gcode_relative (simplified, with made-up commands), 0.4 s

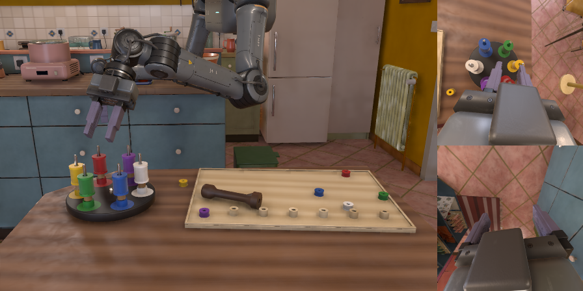R 497 -261 838, 0 0 -100, 0 -100 0, 94. L 503 603 1012, 37 50 -78, 90 -41 17, 35. Base. Camera 484 1438 1247, -26 -91 -31, -96 28 -1

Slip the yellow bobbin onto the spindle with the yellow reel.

T2 G91 G1 X-36.0 Y-4.1 Z-8.5 A-10.3 B-1.4 C11.8 S35.4
